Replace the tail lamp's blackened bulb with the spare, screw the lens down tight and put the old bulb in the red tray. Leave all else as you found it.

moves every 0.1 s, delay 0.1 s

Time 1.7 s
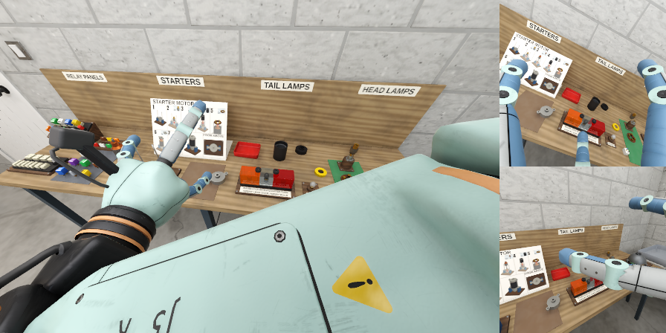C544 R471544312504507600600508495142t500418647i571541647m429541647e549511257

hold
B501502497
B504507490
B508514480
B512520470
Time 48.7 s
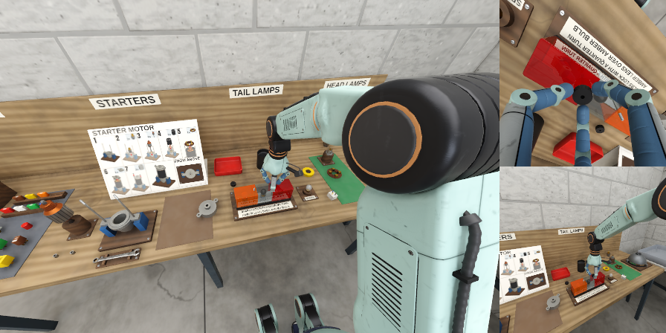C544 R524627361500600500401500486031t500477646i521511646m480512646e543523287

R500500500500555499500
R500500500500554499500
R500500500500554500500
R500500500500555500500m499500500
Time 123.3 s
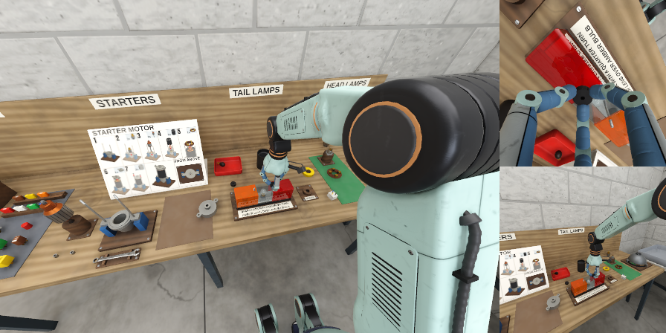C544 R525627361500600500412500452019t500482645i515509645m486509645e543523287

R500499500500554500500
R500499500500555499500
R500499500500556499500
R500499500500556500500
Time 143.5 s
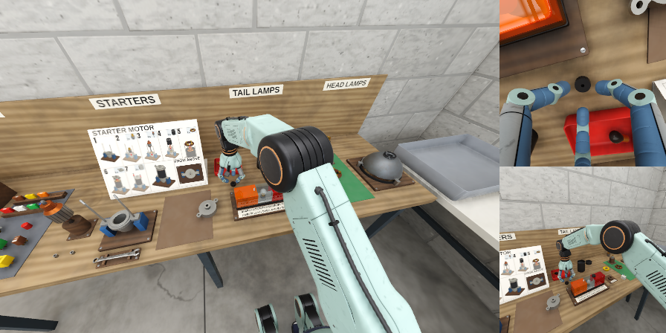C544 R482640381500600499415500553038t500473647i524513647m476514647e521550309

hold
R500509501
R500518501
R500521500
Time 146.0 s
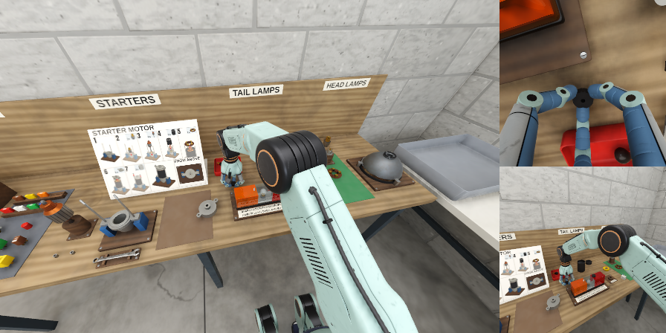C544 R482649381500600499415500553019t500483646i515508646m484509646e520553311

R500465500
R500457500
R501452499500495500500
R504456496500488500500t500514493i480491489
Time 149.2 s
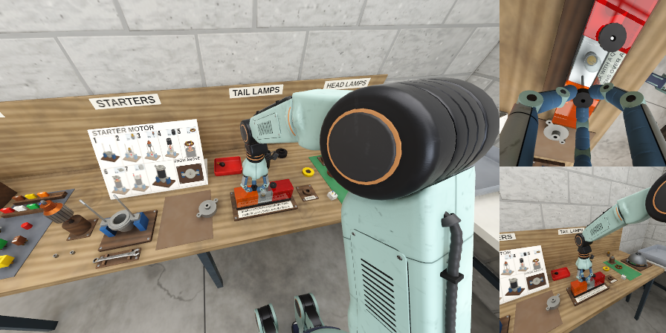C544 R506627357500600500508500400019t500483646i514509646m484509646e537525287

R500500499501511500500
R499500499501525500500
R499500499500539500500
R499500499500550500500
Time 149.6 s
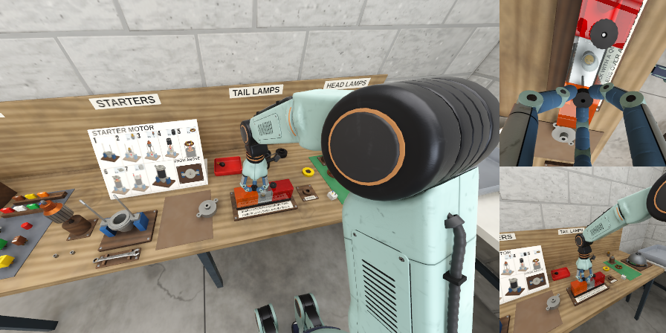C544 R506627357500600500483501402019t500483646i515508646m484509646e537524287

R499500499500554500500
R499500500500554500500
R499500500500556500500
R499500500500555500500
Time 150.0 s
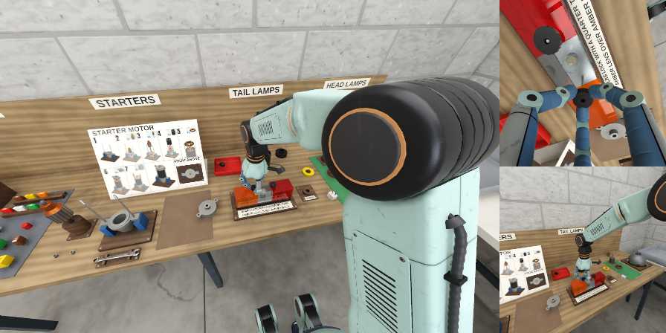C544 R506627357500600500417500444019t500483646i515508646m484509646e537524287

R499500500500555500500
R499500500500555500500
R499500501500555500500
R499500501500555500500
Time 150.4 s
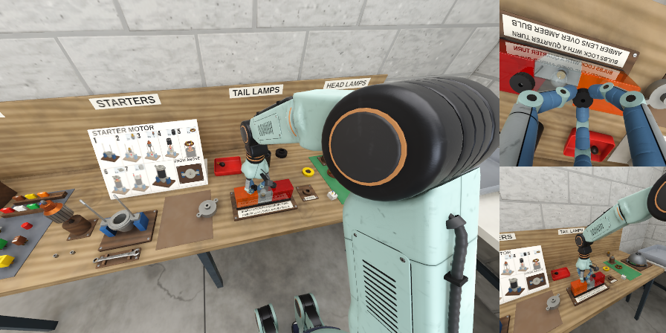C544 R506627356500600501401500514019t500483646i515508646m484509646e537524287

R500500501500554500500
R500500501500554500500
R500500501500555500500
R500500501500555500500
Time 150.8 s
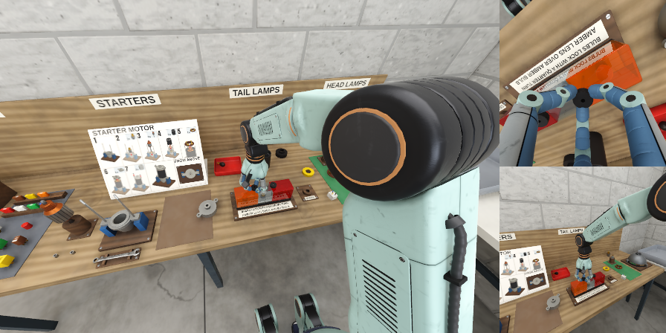C544 R506627356500600500451500587019t500483646i515508646m484509646e537524287

R500500501500556500500
R500500500500556499500
R501500500500554499500
R501501500500555500500
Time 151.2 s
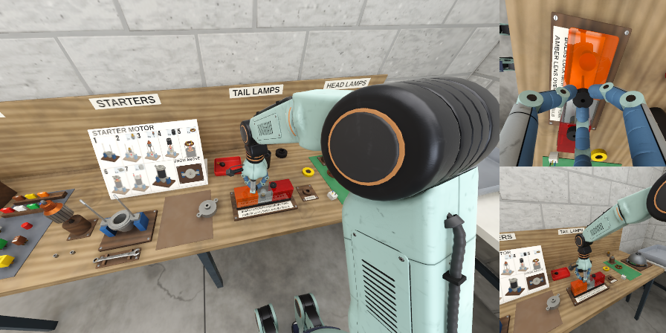C544 R506627356500600500532500595019t500483646i515508646m484509646e537524287

R501501500500556500500
R501500500500556500500
R501499500500555500500
R501500500500555499500t499514493i480494489
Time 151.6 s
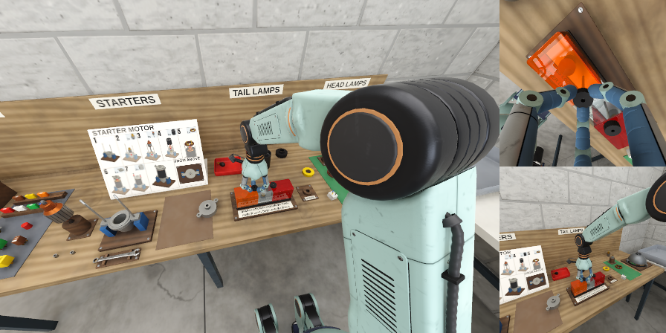C544 R506627357500600500591500541019t500483646i515508646m485509646e537524287

R501500499500556499500
R501500499500554500500t500510495i485495493m515491492
R501500499500543500500t500503499i495498498m505497498
R500499499500530499500t500499500i501500500m499500500
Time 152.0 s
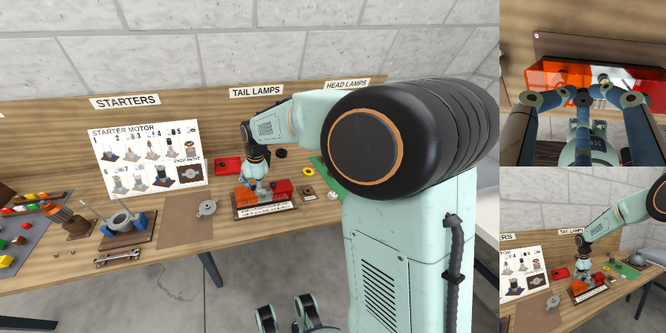C544 R506627357500600500593501463019t500483646i515508646m484509646e537524287

R500500499500506499500t500497500i502502500m497502500
R500500499500482500500t500496500i503503500m495502500
R500500500500463501500t500494500i505505500m494503500
R500500500500451501500t500495500m496502500
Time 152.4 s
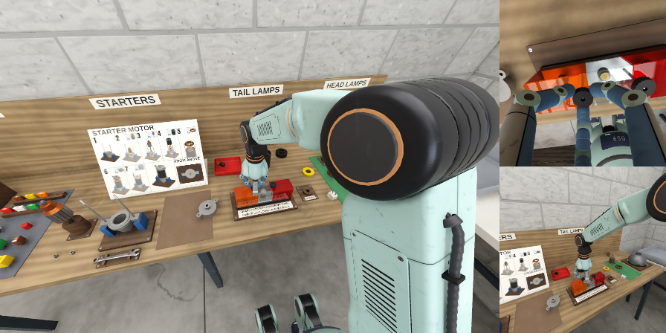C544 R506627356500600500594500466027t500479646i519510646m481511646e537524287

R500500500500447500500
R500499500500445500500i501501500
R500499500500444500500
R500500500500444500500
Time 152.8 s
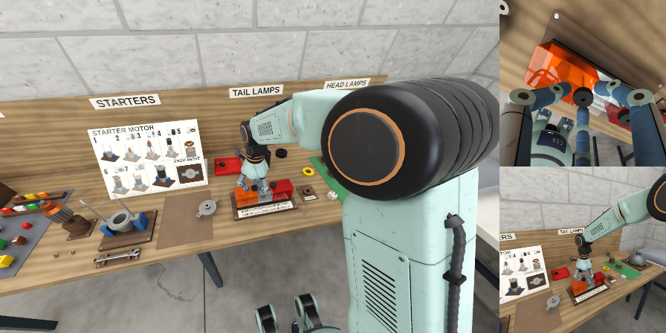C544 R506627357500600500590500544035t500475646i522513646m478513646e537524287

R500500500499445500500
R500500500499444500500
R500500500500445501500
R500500500500444501500
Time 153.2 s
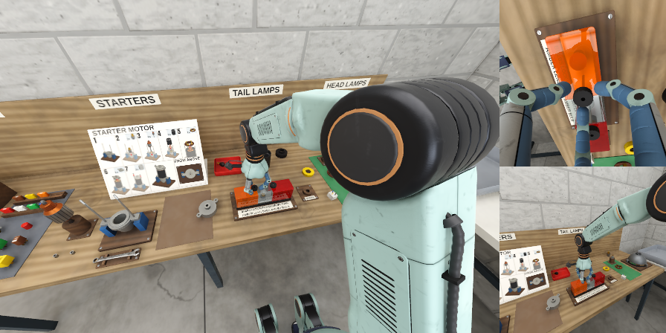C544 R506627356500600500527500596035t500474646i522513646m478513646e537524287

R500500500500446500500
R500500500500445500500
R500500500500445500500
R500500500500444500500
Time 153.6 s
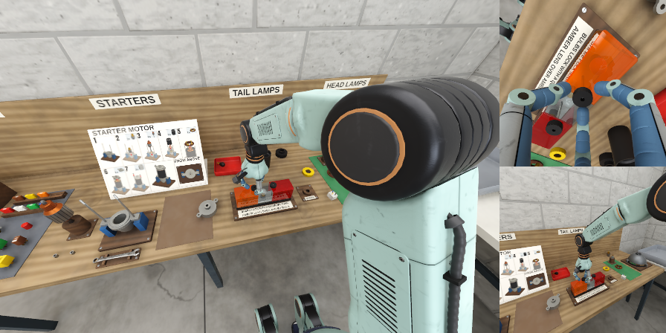C544 R506627356500600500448500586035t500474646i522513646m478513646e537524287

R500500500499444500500
R500499500499446500500
R500499500500445501500
R500500500500444501500
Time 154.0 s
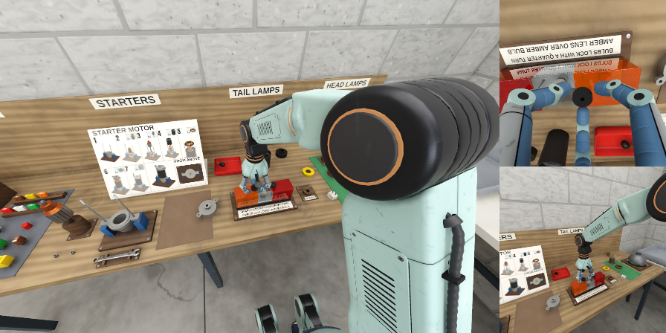C544 R506627356500600500402500519035t500474646i522513646m478513646e537524287

R500500500500445500500
R500500500500445500500
R500500500500445500500
R500500500500445501500t500504500i496498500m503498500
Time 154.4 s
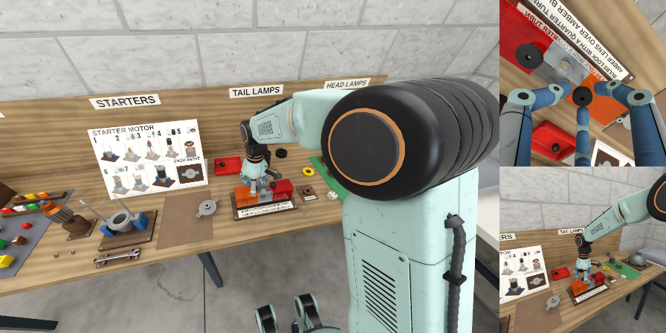C544 R506627356500600500420500440035t500474646i522513646m478513646e537524287

R500500500500445501500
R500500500500446500500
R500500500500456500500t500504500i496498500m503498500
R500500500500469500500m503498500
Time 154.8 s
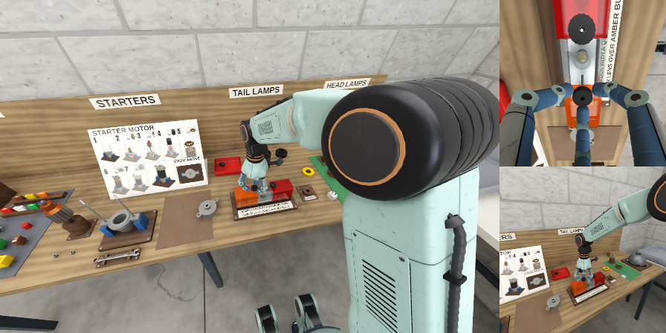C544 R506627356500600500479500402028t500478646i519511646m481511646e537524287

R500499500500483500500t500503500
Rt500502499i496497498m503498499
R500500500t500506497i491494495m508496496
Rt500507497m508495496
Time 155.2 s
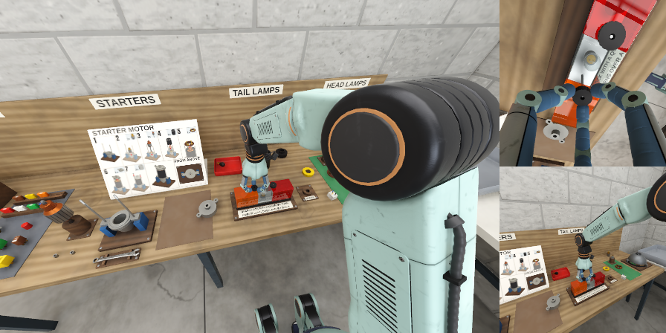C544 R506627356500600500509500400022t500481646i516510646m484509646e537524287

R500500500500502500500t500509496i489492494m510494495
R500499500500512500500t500510496i487491493m512493494
R500499500500524500500
R500500501500538500500m510493494
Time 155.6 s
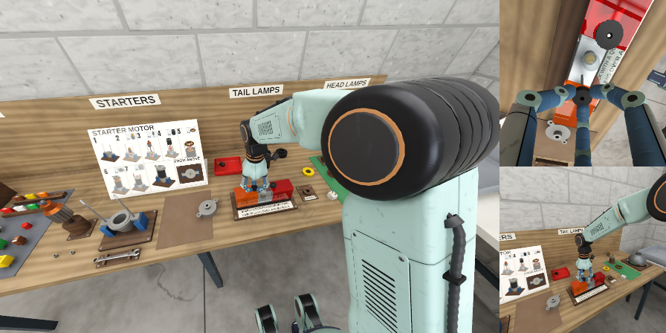C544 R506627356500600500501500400020t500482646i515509646m485509645e537524287

R500500501500549500500t500510495
R500499500500554499500i486492492m511491493
R500499500500556499500t500512494i484491491m513490492
R500500500500556500500t500514493i482489489m515489490
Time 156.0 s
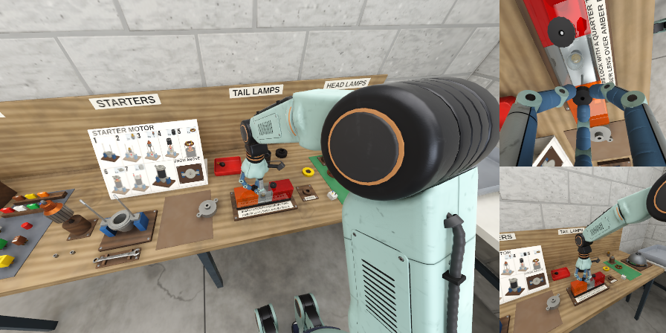C544 R506627356500600500430500428019t500482646i515509646m486509645e537524287

R501499500500555500500t500515493i481489489m515488490
R500499500500555499500
R500499500500554499500
R500499500500555500500
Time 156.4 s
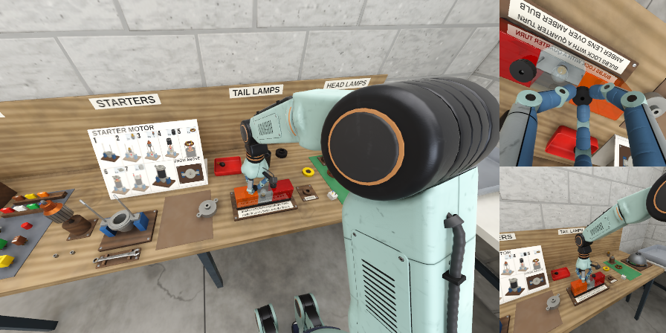C544 R506627357500600500400500503019t500482646i515509645m486509645e537524287

R501499500500556500500
R501499500500554499500
R500499499500554499500
R500499499500555500500
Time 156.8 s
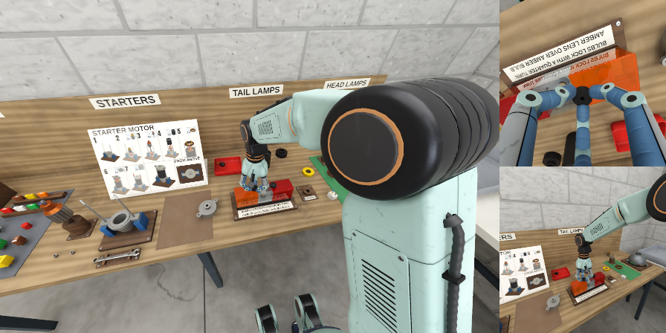C544 R506627357500600500434500575019t500482646i515509645m486509645e537524287

R500499499500556500500
R500499499500556500500
R500500499500556499500
R500499499500555499500
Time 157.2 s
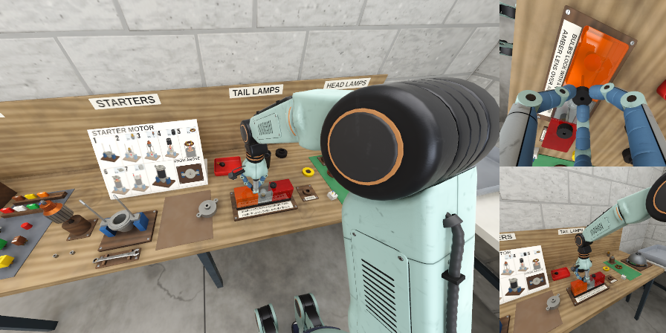C544 R506627357500600500513500599019t500482646i514509645m485509645e537524287

R500499499500554500500
R500499499501556500500t500515492i483488489m515488490
R499499499500555499500
R499499499500556499500
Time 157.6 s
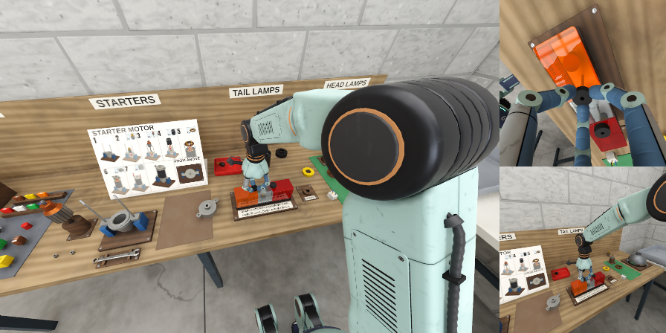C544 R506627357500600500582500558019t500482645i515509645m485509645e537524287

R499499500500554500500
R499499500500554500500
R499499500500553500500t500511494i487490492m511490493
R499499500500545499500t500504498i495497498m504497498
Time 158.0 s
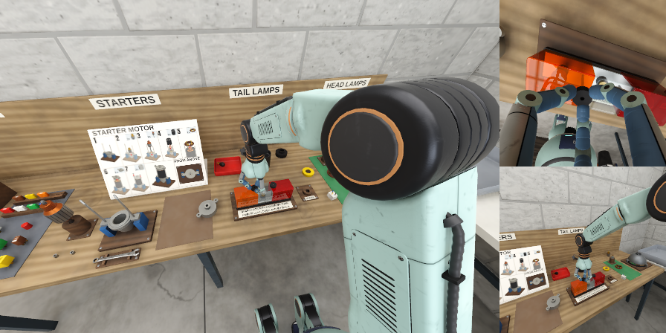C544 R506627357500600500598500480019t500482645i515509645m485509645e537524287

R499499500500531499500t500499500i501501500m499500500
R499500500500505500500t500497500i502502500m497502500
R500500500500481501500t500496500i503502500m496501500
R500500500500463500500m497501500
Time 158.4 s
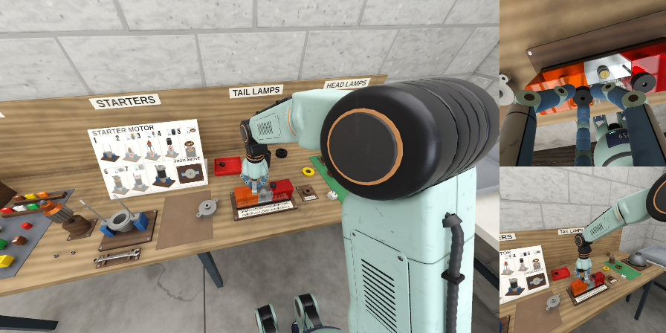C544 R506627357500600500589500454024t500480646i517511646m483511645e537524287

R500500500500451500500
R500500500500447501500t500498500i503501500m498501500
R500500500500446501500t500498501m498501501
R500500500500445500500t500498501i503501500m498501501
